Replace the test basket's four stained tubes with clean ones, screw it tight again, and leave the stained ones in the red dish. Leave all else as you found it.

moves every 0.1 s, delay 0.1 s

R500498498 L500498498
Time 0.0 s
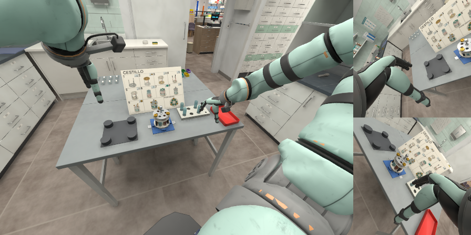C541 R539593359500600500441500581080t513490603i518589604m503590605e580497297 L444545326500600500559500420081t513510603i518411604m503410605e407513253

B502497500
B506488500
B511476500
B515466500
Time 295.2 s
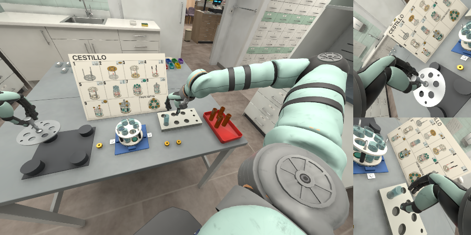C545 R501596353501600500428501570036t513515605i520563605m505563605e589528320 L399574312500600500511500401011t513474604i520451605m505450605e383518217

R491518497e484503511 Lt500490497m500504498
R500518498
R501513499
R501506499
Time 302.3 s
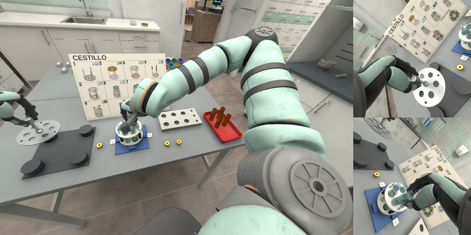C545 R465586326494600506429491570019t513524605i520555605m506556605e550521334 L399574312500600500511500401011t513474604i520451605m505450605e383518217

R497502502
R499500501499500499500
R500499500
hold
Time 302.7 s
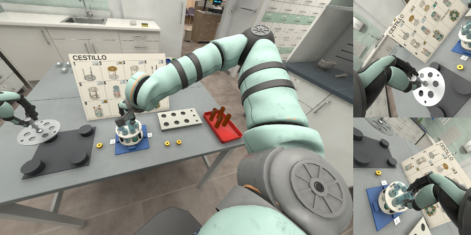C545 R464587328499600501429498570019t513524605i520555605m506556605e549521334 L399574312500600500511500401011t513474605i520451605m505450605e383518217

hold
hold
R501509499
R501519499
R501522499e492511504
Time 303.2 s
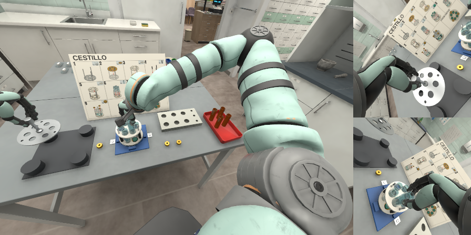C545 R463589328499600501429498570019t513524605i520555605m506556605e548522335 L399574312500600500511500401011t513474605i520451605m505450605e383518217

R501519499
R501513499
R501508499
R501505499
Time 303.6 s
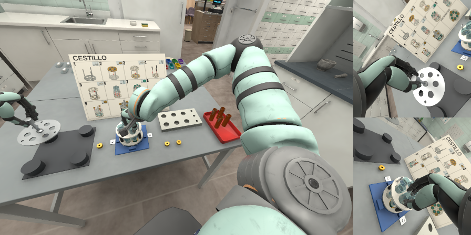C545 R464598328499600501429498570019t513524605i520555605m506556605e546527336 L399575312500600500511500401011t513474605i520451605m505450605e383518217

R501504499
R500502499
R500501499
hold
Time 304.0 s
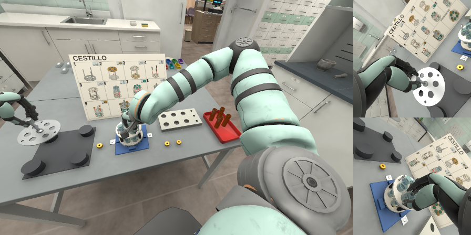C545 R463600328499600501429498570018t513524605i520555605m506556605e545528337 L399574312500600500511500401011t513474605i520451605m505450605e383518218

hold
R501498499
R501495499 Lt501489496m500503499
R501496499501500499500
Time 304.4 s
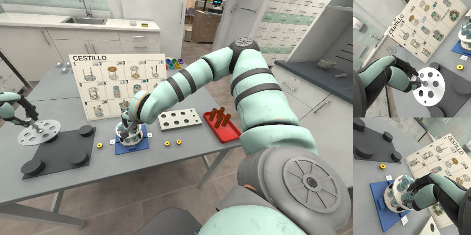C545 R463600328499600501429498570019t513524605i520555605m506556605e545528337 L399575312500600500511500401011t513474605i520451605m505450605e383518218

R501497499
R501498499500500499500
hold
R500500499
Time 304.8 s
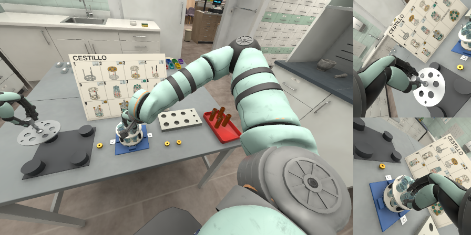C545 R464599328500600502429499570019t513524605i520555605m506556605e545527337 L399574312500600500511500401011t513473604i520451605m505450605e383518217

R500501499
R501501499
R501501499
hold
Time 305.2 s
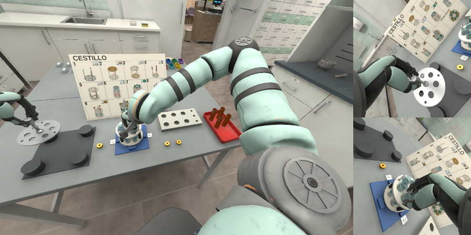C545 R464600328500600502429499570019t513524605i520555605m506556605e545528337 L399574312500600500511500401011t513473604i520451605m505450605e383518217

hold
hold
Rt500506499i499497500m500497499
Rt499500500i500499500m500499500
Rt500499500i500501500m500501500
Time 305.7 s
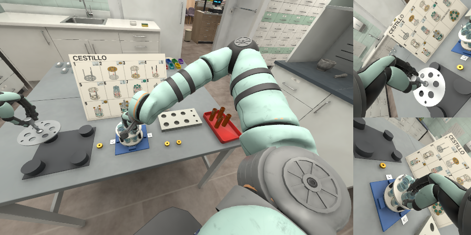C545 R464600328500600502429499570020t513523605i520555605m506556605e545528337 L399574312500600500511500401011t513473604i520451605m505450605e383518217

Rt500499500i500502500m500502500
Rt501499500i500503500m500503500
Rt500498500i500503500m500503500
Rt500495500i500503500m500503500
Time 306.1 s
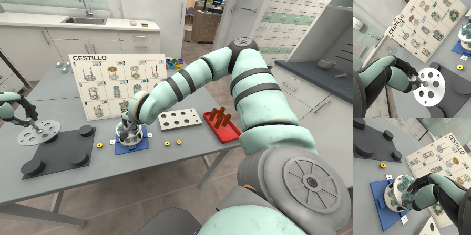C545 R464600328500600502429499570024t513522605i520558605m506559605e545528337 L399574312500600500511500401011t513473604i520451605m505450605e383518217

Rm500501500
Rt500498500
hold
R501493499 L506498501
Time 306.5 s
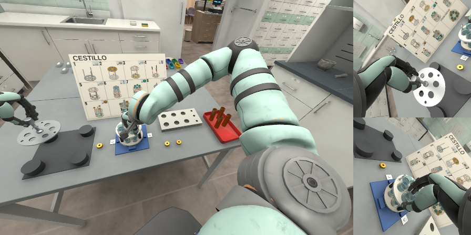C545 R464600328500600502429499570030t513518605i520560605m506561605e545528337 L399574312500600500511500401011t513473604i520451605m505450605e383518217

R501483499 L514498504500501500500
R507475499499497500500 L525498508500503500500
R517472500498493500500m500501500 L536499512500504500500
R530477501499486500500 L544499516500505500500
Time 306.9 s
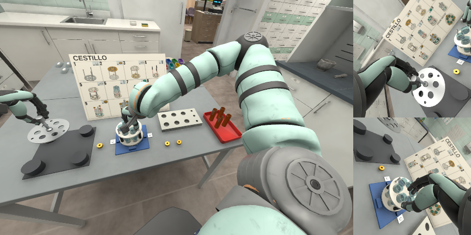C545 R466593328500600501426500567030t513518605i520560605m506560605e548525336 L407575315500600500508500400011t513473604i520451605m505450605e385517221

R544487502500480500500 L548499517500505500500
R553494502500476500500 L549499517500505500500e520496531
R555496501499475500500 L549499517500506500500e522496530
R554499501499474499500 L548499517501506500500
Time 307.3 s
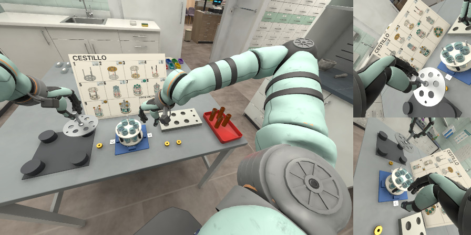C545 R485588328500600500409500542030t513518605i520560605m506561605e573524329 L427575322500600499501499400011t513473604i520451605m505450605e392515233

R552502501499473499500 L547499517501505499500
R546510501500475500500 L545500516500505499500
R538522500500480500500 L542500515501505500500
R528533500499487499500 L535502512501504500500
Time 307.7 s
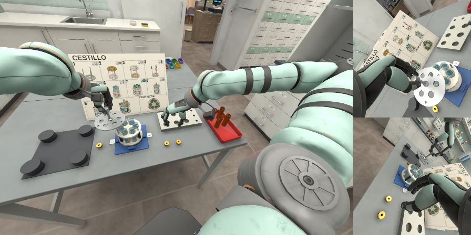C545 R506591329499600501400499505030t513518605i520560605m506561605e596527313 L448576330500600499492499400011t513473604i520451605m505450605e403515246

R515540500 L525508508501503500500
R506537499 L514513504
R501526498 L505514501
R500514498 L500510498500500499500
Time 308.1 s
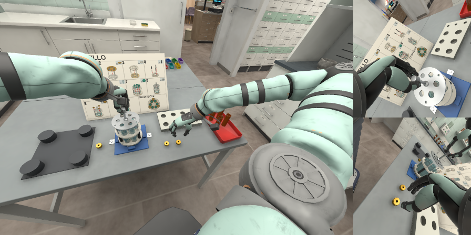C545 R512608329500600499400500497030t513518605i520560605m506561605e597530312 L458580334499600500489500401011t513473604i520451605m505450605e410517253

R500505498 L500503497
hold
hold
hold
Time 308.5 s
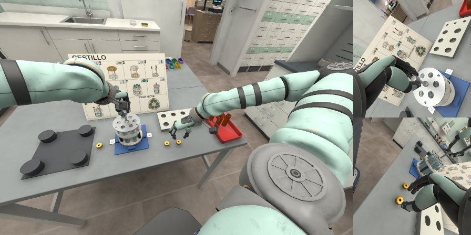C545 R512610329500600499400500497030t513518605i520560605m506561605e596530314 L458583333500600500489500401011t513473604i520451605m505450605e410519254

hold
hold
R498498498 L498498498
Lt502490497m500504498
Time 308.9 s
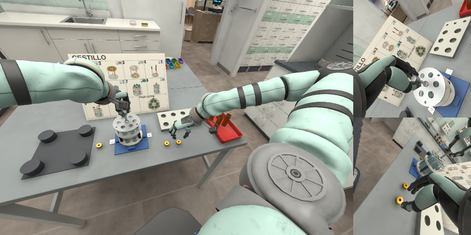C545 R512610329500600499400500498030t513518605i520560605m506561605e596530314 L458583334500600500489500401011t513473604i520451605m505450605e410519254

hold
hold
hold
L501499499
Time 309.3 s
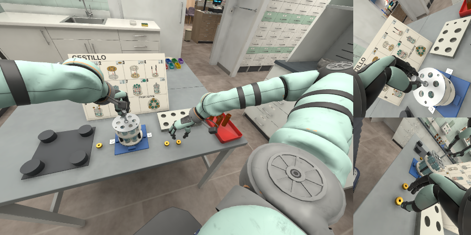C545 R511610329500600499400500498030t513518605i520560605m506561605e596530314 L457583333500600500489500401011t513474604i520451605m505450605e410519254

L501500499
L500500498
L499500498
L499500498
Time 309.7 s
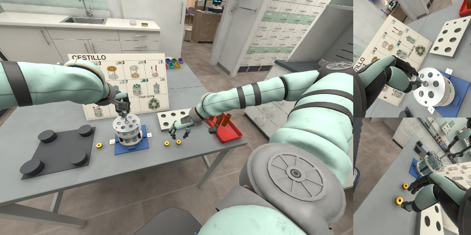C545 R511610329500600499400500498030t513518605i520560605m506561605e596530314 L458584334500600500489500401011t513474604i520451605m505450605e410519254

L500500498
L500500498
L500501499
L500502499e503500502
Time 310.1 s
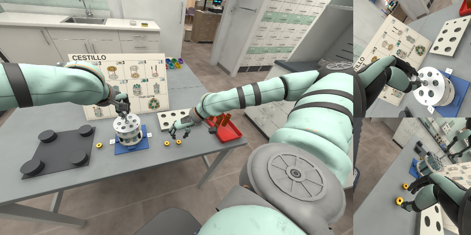C545 R511610329500600499400500498030t513518605i520560605m506561605e596530315 L457584334500600500489500401011t514474604i520451605m505451605e410520254

L500503498
L500504498
hold
hold
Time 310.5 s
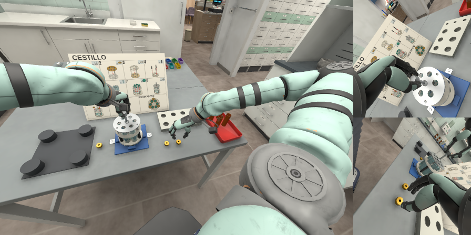C545 R511610329500600499400500498030t513518605i520560605m506561605e596530315 L458585334500600500489500401011t513474604i520451605m505451604e410519254

hold
L500499499
L500496499
L500494499
L500492498
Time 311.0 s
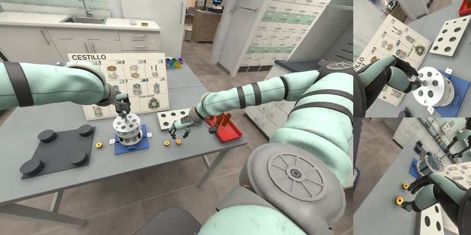C545 R512610329500600499400500498030t513518605i520560605m506561605e596530314 L458584334500600500489500401011t514474604i520451605m505450605e411519254

hold
L500496498
L499497498
hold
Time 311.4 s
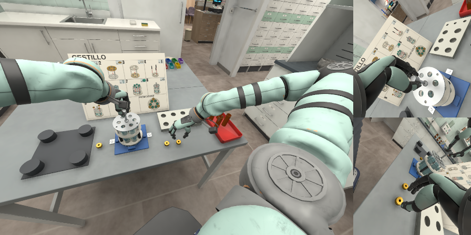C545 R512610329500600499400500498030t513518605i520560605m506561605e596530314 L458582334500600500489500401011t514474604i520451605m505450605e411518254

hold
L500499498500502500500
L500499497500504500500
L500499497
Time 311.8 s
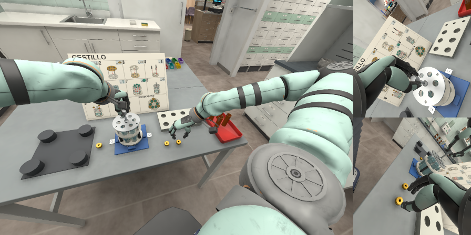C545 R512610329500600499400500498030t513518605i520560605m506561605e596530314 L458583333500600499487499401011t514474604i520451605m505450605e410518253

L500500497t500489496m500503499
L500500498
L500500498
L500500498
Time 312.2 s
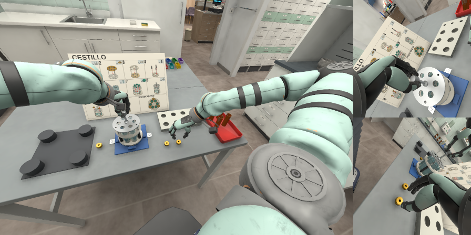C545 R512610329500600499400500498030t513518605i520560605m506561605e596530314 L458584333500600499485499401011t513474604i520451605m505450605e410519253

L500500498
L500501498
L500501498
L500501498
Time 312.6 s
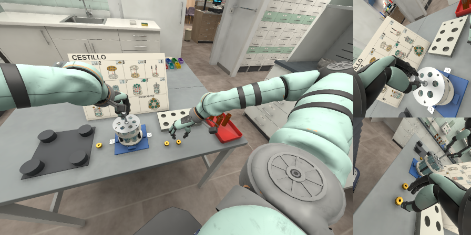C545 R512610329500600499400500498030t513518605i520560605m506561605e596530314 L458585333500600500485500401011t513473604i520451605m505450605e409520254

L500502498
hold
hold
L500498498
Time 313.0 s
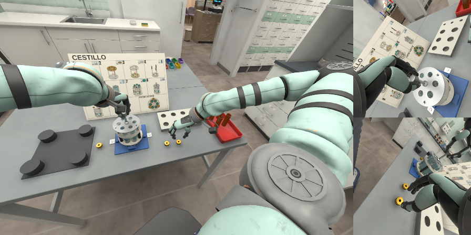C545 R512610329500600499400500498030t513518605i520560605m506561605e596530315 L457585333500600500485500401010t513473603i520451605m505449605e409520254

L500495498
L500492498
L500491498
Lt501491498m500505498
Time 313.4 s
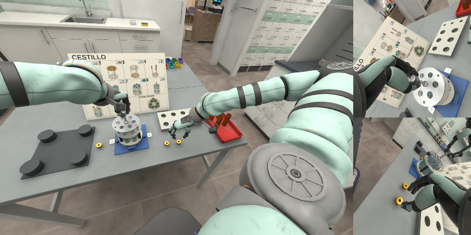C545 R512610329500600499400500498030t513518605i520560605m506561605e596530314 L458583333500600499485499401011t513473603i520451605m505449605e409519253

L500496498
hold
hold
L499499500501497500500
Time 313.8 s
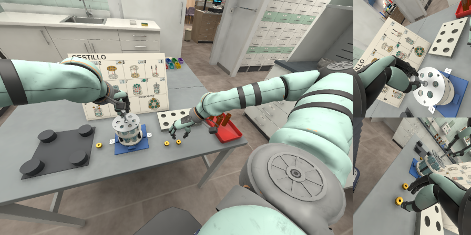C545 R512610329500600499400500498030t513518605i520560605m506561605e596530314 L458582333500600499485499401011t513474604i520451605m505449605e409519253

L499499500501494500500
L500499499
L500500499t502490497i499506498
L500501498
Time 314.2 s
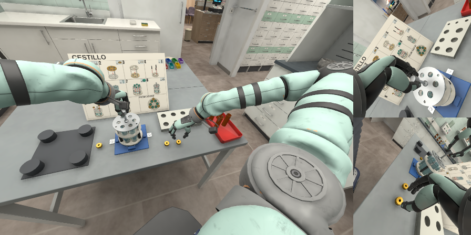C545 R512610329500600499400500498030t513518605i520560605m506561605e596530314 L457583334500600500491500400011t513474604i520451605m505449605e410518253

L500501498
hold
L500500498
L500501498
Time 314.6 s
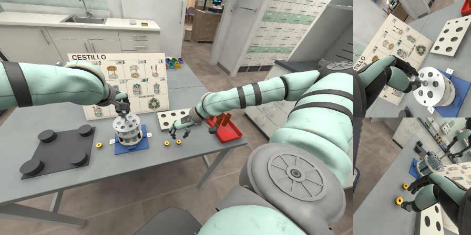C545 R512610329500600499400500498030t513518605i520560605m506561605e596530314 L457584334500600500491500400011t513474604i520451605m505450605e411519254

L500501498
L499501499
L499501499
hold
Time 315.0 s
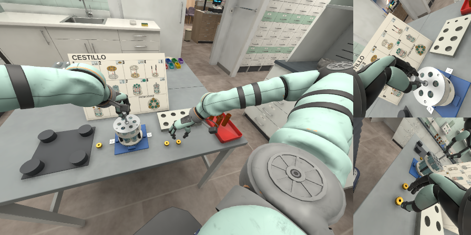C545 R512610329500600499400500498030t513518605i520560605m506561605e596530314 L457585334500600500491500400011t513474604i520451605m505450605e410519254

L500498498
hold
hold
L500501498
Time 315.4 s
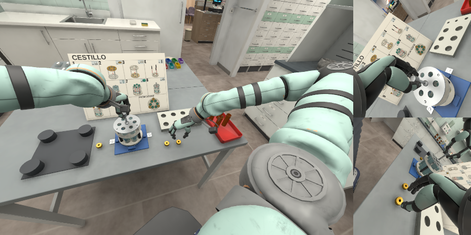C545 R512610329500600499400500498030t513518605i520560605m506561605e596530314 L457585333500600500490500400011t513474604i520451605m505450605e410519254

L500504499
hold
hold
hold
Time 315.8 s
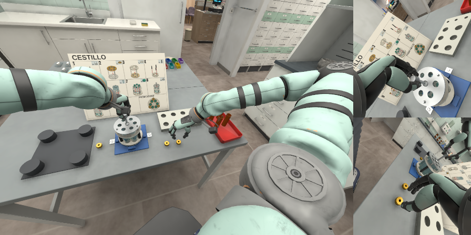C545 R512610329500600499400500498030t513518605i520560605m506561605e596530314 L457587334500600500490500400011t513474604i520451605m505450605e410520255

R500507499t500501500i500499500m500498500 L500499498t501492498i499504499m500504499
R500516499 Lt500497500i500501500m500501500
R500517499 Lt500501500i500499500m500499500
R500514498 L499497499t500501500
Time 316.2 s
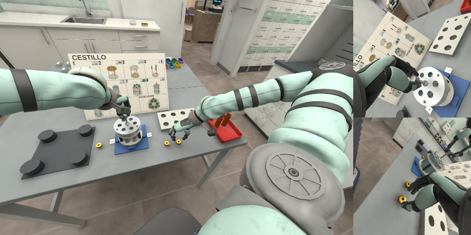C545 R512615329500600499400500498028t513519605i520560605m506560605e594531316 L457587334500600500490500400012t513475605i521451606m505449606e410520255

R500512498e492501508 L499488499t500501500i500498500m500498500
R500510498 L498479498500499500500t500502500i500498500m500497500
L487476493500497500500t500505500i500493500m500493500
R500501498 L473479488500495500500i500492500m500493500
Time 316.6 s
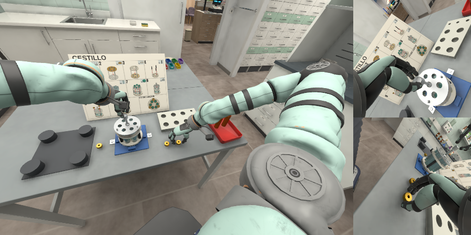C545 R512621329500600499400500497028t513519605i520560605m506560605e592533319 L456582333500600500492500400017t513477605i521448606m505447605e410518253

L461486485500494500500t500503500
R499498498 L453493483499493500500i499497500
L450496482499492500500e478496475
L450496482500491501500
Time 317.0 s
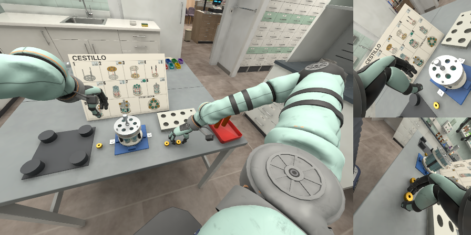C545 R512621329500600499400500498028t513519605i520560605m506560605e591533320 L438577328501600500502500400028t513481605i520441606m505441606e401515244

L451495482500491501500
L452495481499492500500
L451496481499492500500
L451496482500491500500
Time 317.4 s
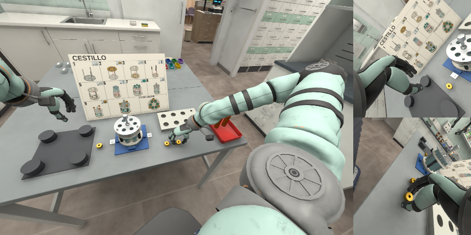C545 R512621329500600499400500498028t513519605i520560605m506560605e592533320 L416576320500600500515500401028t513481605i520441606m505440606e392514232

L454496483500492500500
L459496485500493501500
L469497488500494501500
L479497491500496500500
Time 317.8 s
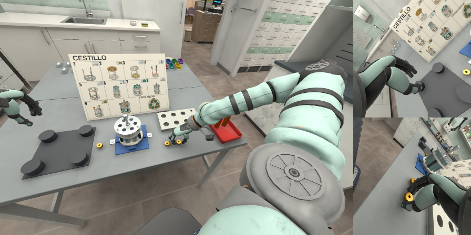C545 R512621329500600499400500498028t513519605i520560605m506560605e592533320 L397575314500600500526500403028t513481605i520441606m505440606e385516221

L489498495e500498497
L497498498e502497501
Le501500503
hold
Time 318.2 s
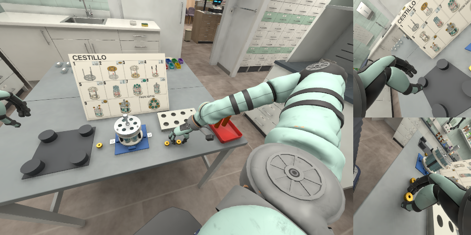C545 R512621329500600499400500498028t513519605i520560605m506560605e592533320 L393574313500600500528500404028t513481605i520441606m505440606e385515218

Rt500504500i500497500m500497500
Rt500510500i500491500m500492500
Rt500506499i500494500m500495500
Rt500507498i500497499m500497499
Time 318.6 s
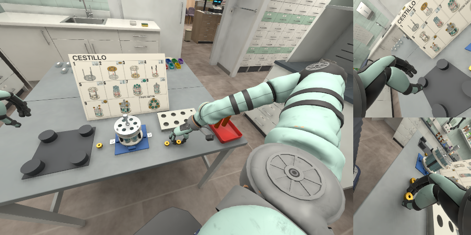C545 R512621329500600499400500498018t513524605i520554606m506555605e592533320 L393574313500600500528500404028t513481605i520441606m505440606e384515219

Rt500510497i499496498m499496498
Rt501512497i499495498m499495498
R500498499t501510497
hold
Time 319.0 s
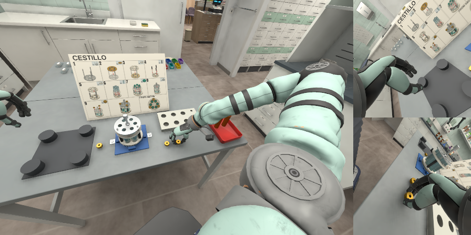C545 R512621329500600499400500498015t513526604i520554605m505554605e592533320 L393574313500600500528500404028t513481605i520441606m505440606e384515219

hold
hold
hold
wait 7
R501488498
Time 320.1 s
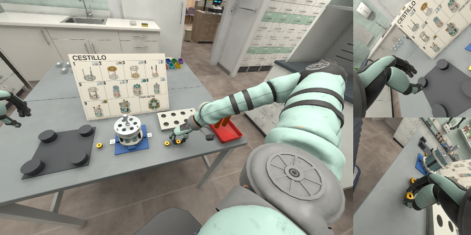C545 R512621329500600499400500498015t513526604i520554605m505554605e592533320 L393574313500600500528500404028t513481605i520441606m505440606e384515219

R501475498
R500463499
R499453499
R495448498
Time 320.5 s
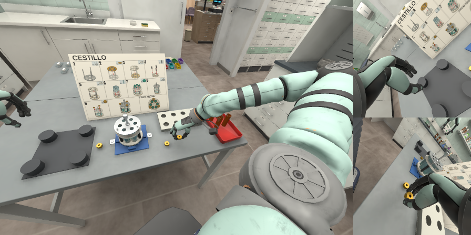C545 R512609329500600500400500498015t513526604i520554605m505554605e596530315 L393574313500600500528500404028t513481605i520441606m505440606e384515218

R488448497
R474455496500498500500
R461465495500497500500t500509498
R452477494500497500500
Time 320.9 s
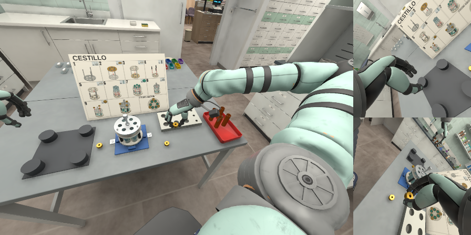C545 R504589328500600500400500496015t513526604i520554605m505554605e597528313 L393574313500600500528500404028t513481605i520441606m505440606e384516219

R448487492500496501500e452491533
R446491492500496501500e448489530
R446492492500497501500e446490525
R447493491501497501500
